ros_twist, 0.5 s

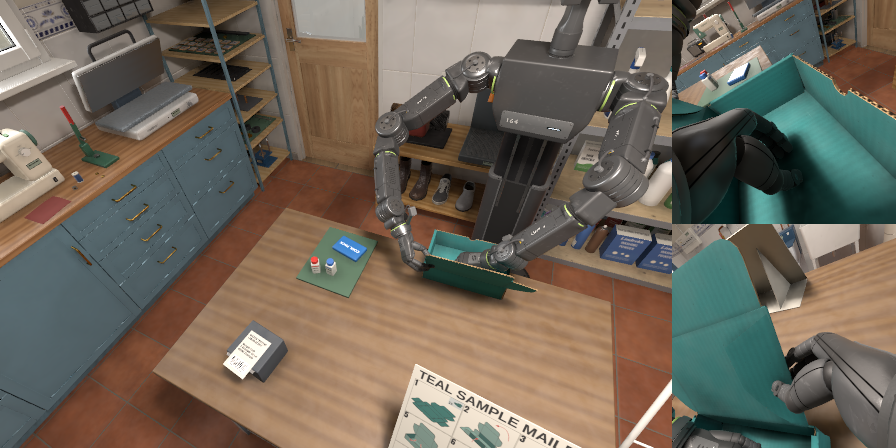R 567 -122 985, -22 87 -45, 95 8 -31, 0, tips 14 36 101, 20 48 105, 3 47 104, -10 47 102, -23 46 92. L 438 -39 868, -25 -6 -97, -18 98 -1, 23, tips 13 -22 105, 18 -57 105, 3 -58 106, -11 -58 102, -23 -59 91. Base. Camera 1219 45 1832, -55 -43 -71, -53 84 -9

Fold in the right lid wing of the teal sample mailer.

right_twist: {linear: {x: -0.040, y: -0.006, z: 0.019}, angular: {x: 0.06, y: -0.46, z: 0.02}}
right_gripper: {position: 0.000}
right_thumb: {thumb_x: -0.003, thumb_y: -0.038, thumb_z: 0.017}
right_index: {index_x: 0.007, index_y: 0.034, index_z: 0.015}
right_middle: {middle_x: -0.001, middle_y: 0.013, middle_z: 0.006}
right_ring: {ring_x: 0.000, ring_y: 0.006, ring_z: 0.001}
right_little: {little_x: 0.000, little_y: 0.000, little_z: 0.000}
left_twist: {linear: {x: 0.000, y: -0.001, z: 0.000}, angular: {x: 0.00, y: 0.00, z: 0.00}}
left_gripper: {position: 0.025}
left_thumb: {thumb_x: 0.000, thumb_y: 0.000, thumb_z: 0.000}
left_index: {index_x: 0.000, index_y: 0.000, index_z: 0.000}
left_middle: {middle_x: 0.000, middle_y: 0.004, middle_z: 0.000}
left_ring: {ring_x: 0.000, ring_y: 0.002, ring_z: 0.002}
left_little: {little_x: 0.000, little_y: 0.000, little_z: 0.000}
cmd_vel: {linear: {x: 0.000, y: 0.000}, angular: {z: 0.000}}
